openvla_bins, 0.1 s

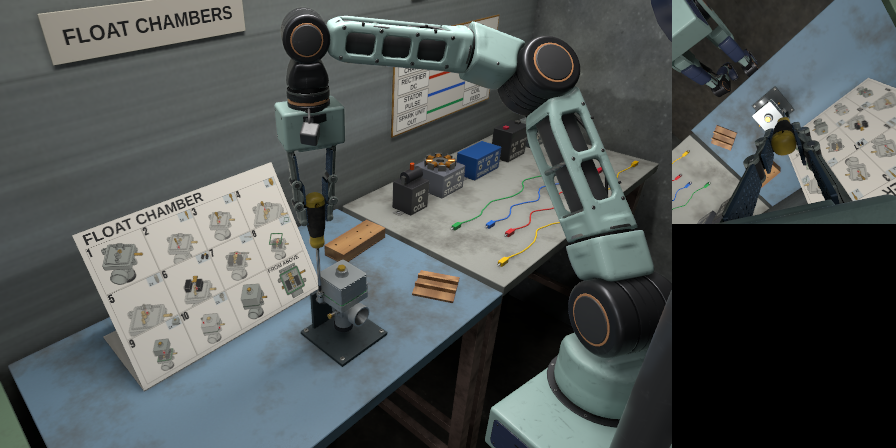R -35 -25 858, 3 85 52, -95 19 -25, 31. Base. Camera 719, -3 -86 -52

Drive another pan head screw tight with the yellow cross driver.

128 129 129 128 131 130 40 128 128 128
